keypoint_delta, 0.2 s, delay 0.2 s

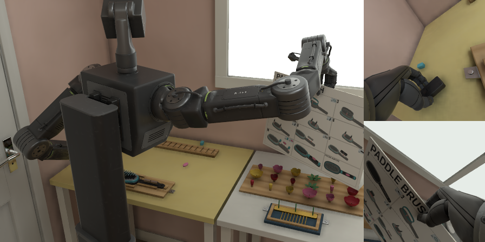R 456 475 1305, 0 100 0, 68 0 73, 0, tips 12 30 105, 16 42 105, 4 41 103, -11 38 102, -23 41 92. L -485 941 1577, 0 100 0, 25 0 -97, 21, tips 13 -23 104, 20 -56 105, 5 -56 105, -8 -34 53, -17 -33 48. Base. Camera 1758, -1 40 92, 100 4 0

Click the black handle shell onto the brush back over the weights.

R500499500t500515494i500490496m500499499r501498499l500500500 L500500500496500514503500486t501484495i499509498m500509497r500500497l500500497 B500500500
